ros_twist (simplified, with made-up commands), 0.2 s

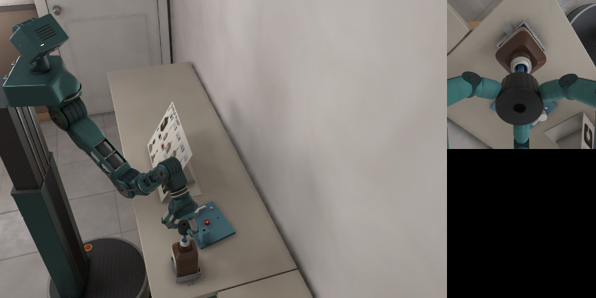R 471 -345 263, 0 0 -100, -52 85 0, 42, tips 0 -32 137, 25 14 136, -24 14 136. Base. Camera 463 -1207 1377, 12 75 -66, 99 -13 3

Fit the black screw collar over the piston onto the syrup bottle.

twist: {linear: {x: -0.006, y: -0.001, z: -0.084}, angular: {x: 0.00, y: 0.00, z: 0.00}}
gripper: {position: 0.028}
thumb: {thumb_x: 0.000, thumb_y: 0.000, thumb_z: 0.000}
index: {index_x: 0.000, index_y: 0.000, index_z: 0.000}
middle: {middle_x: 0.000, middle_y: 0.000, middle_z: 0.000}
cmd_vel: {linear: {x: 0.000, y: 0.000}, angular: {z: 0.00}}
